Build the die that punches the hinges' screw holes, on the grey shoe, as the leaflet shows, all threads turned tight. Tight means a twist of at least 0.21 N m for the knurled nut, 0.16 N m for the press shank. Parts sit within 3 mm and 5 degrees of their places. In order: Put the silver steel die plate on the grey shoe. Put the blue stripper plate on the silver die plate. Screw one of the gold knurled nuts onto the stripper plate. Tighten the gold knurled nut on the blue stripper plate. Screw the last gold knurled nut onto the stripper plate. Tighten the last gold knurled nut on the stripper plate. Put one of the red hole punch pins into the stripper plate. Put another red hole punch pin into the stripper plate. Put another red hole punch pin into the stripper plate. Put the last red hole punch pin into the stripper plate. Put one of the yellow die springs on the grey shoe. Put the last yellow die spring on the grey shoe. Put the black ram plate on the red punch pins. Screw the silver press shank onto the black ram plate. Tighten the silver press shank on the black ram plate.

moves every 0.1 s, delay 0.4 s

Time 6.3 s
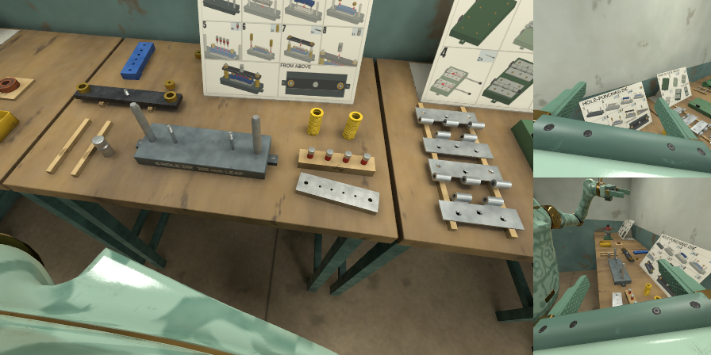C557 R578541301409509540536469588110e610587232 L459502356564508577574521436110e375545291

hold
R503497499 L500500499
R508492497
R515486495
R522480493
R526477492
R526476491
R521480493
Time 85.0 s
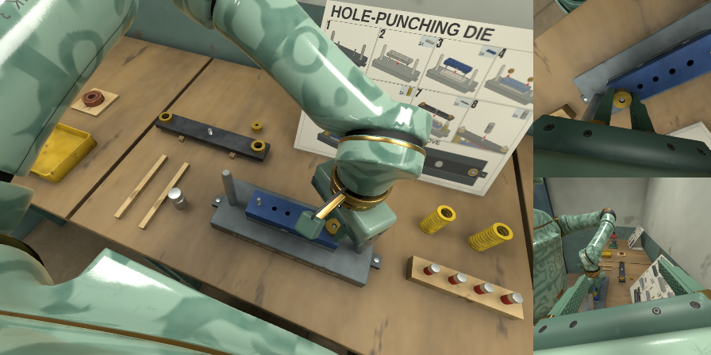C557 R594526295409509540536469588110e620574232 L530603291501600498456502590025e472517325

L500500499
hold
hold
hold
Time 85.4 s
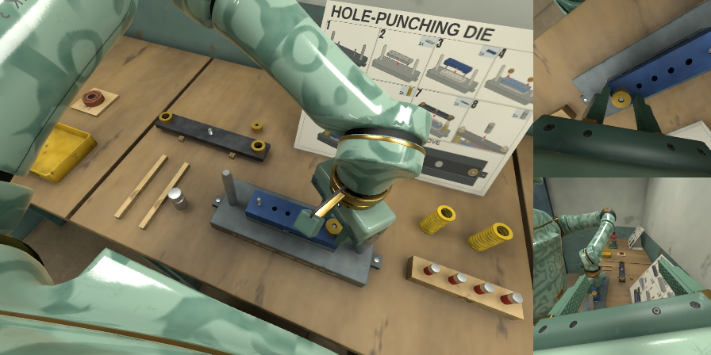C557 R594526295409509540536469588110e620574231 L530603291501600498457502590038e472516325

L499489500
L499479500500499500500
L498478503500497500500
L496481508500493500500
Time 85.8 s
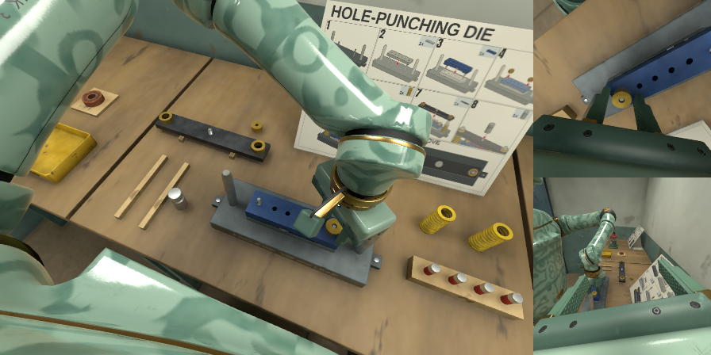C557 R594526295409509540536469588110e620574232 L530603291501600498458502591038e472517325

L494488512500488500500
L494495514500483500500
L493499515500481500500
L492500517500481500500
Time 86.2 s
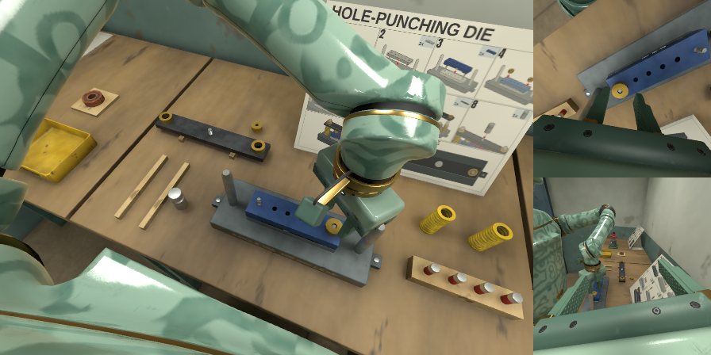C557 R594526295409509540536469588110e620574232 L529594293501600498453502588038e468511325

L491500518500482500500
L490500519500482501500
L490500520500481501500
L491500520500481500500
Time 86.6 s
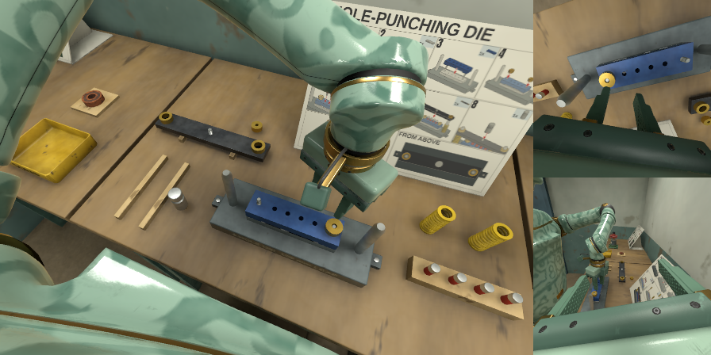C557 R594526295409509540536469588110e620574232 L526593299502600498433502574038e464511326

L491499520501481500500
L491499518501481500512
L492499515500482500500
L493500513500482500500
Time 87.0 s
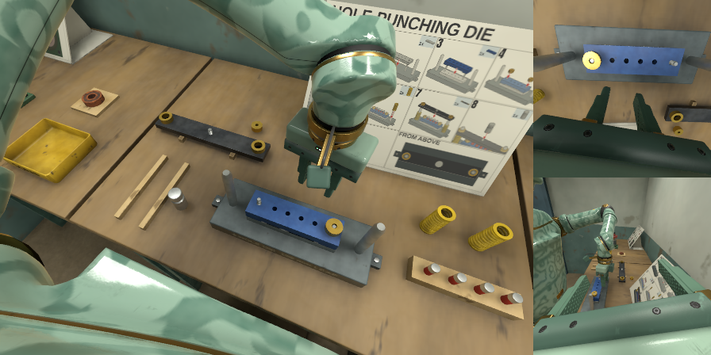C557 R594526295409509540536469588110e620574232 L522593309501600498413502549038e455512329

L494500513500481500500
L494500513500481500500
L493500514500481500500
L493499515500481500500
